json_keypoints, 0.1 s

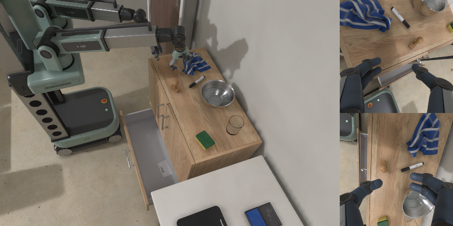R 679 -400 884, 17 10 -98, 96 18 19, 54, tips 0 -37 134, 12 35 135, -12 35 135. L 597 -238 841, 32 -41 -85, -41 -87 27, 66, tips 0 42 145, 12 -41 147, -12 -41 147. Camera 256 -1270 1849, 22 51 -83, 94 -33 5
{"right": {"points": [657.8, -412.0, 1001.5, 642.9, -407.1, 876.9, 714.5, -393.4, 891.0], "thumb": [0.0, -36.6, 134.0], "index": [11.5, 34.8, 134.9], "middle": [-11.5, 34.8, 134.9]}, "left": {"points": [558.9, -188.5, 943.5, 579.5, -275.5, 852.6, 614.8, -200.7, 829.6], "thumb": [0.0, 42.4, 145.4], "index": [11.5, -40.5, 146.6], "middle": [-11.5, -40.5, 146.6]}}

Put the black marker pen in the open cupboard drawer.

{"right": {"points": [666.5, -413.2, 981.9, 656.1, -401.2, 857.3, 728.8, -402.3, 873.4], "thumb": [0.0, -37.0, 134.6], "index": [11.5, 35.2, 135.0], "middle": [-11.5, 35.2, 135.0]}, "left": {"points": [553.9, -188.8, 933.5, 575.2, -282.0, 849.1, 615.9, -210.3, 824.2], "thumb": [0.0, 42.5, 145.3], "index": [11.5, -41.2, 146.4], "middle": [-11.5, -41.2, 146.4]}}
